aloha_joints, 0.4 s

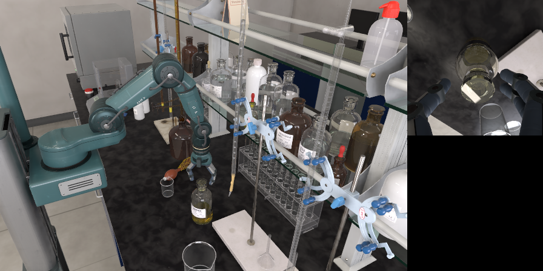R joints -2 14 48 114 -1 18 27, 494 -55 191, 0 0 -100, 78 -62 0, 60, tips 0 -37 123, 10 37 124, -10 37 123. Torso joints 925. Camera 104 -886 917, 38 78 -50, 90 -44 -1
[-0.038, 0.241, 0.842, 1.993, -0.010, 0.307, 0.479, 0.57, 0.000, -0.037, 0.123, 0.010, 0.037, 0.124, -0.010, 0.037, 0.123, 0.925]

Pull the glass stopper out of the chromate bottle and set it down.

[-0.042, 0.240, 0.845, 1.989, -0.010, 0.309, 0.485, 0.57, 0.000, -0.037, 0.123, 0.010, 0.036, 0.124, -0.010, 0.037, 0.123, 0.925]
